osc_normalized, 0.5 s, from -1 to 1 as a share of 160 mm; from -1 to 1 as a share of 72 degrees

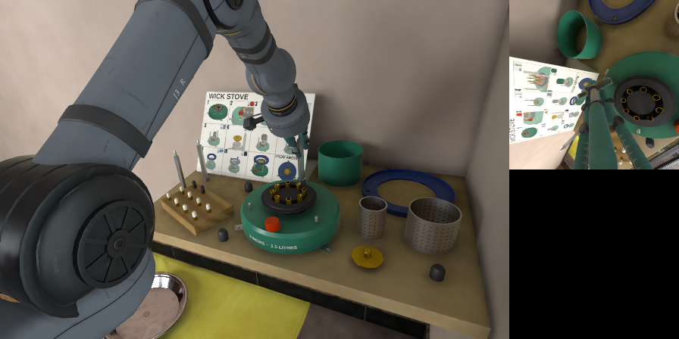R 826 -3 181, 61 6 -79, -31 -90 -31, 19. Base. Camera 118 -268 523, 77 44 -46, 45 -89 -11

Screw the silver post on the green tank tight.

[0.003, 0.031, -0.002, 0.001, -0.003, -0.223, 0.83, 0.000, 0.000, 0.000]
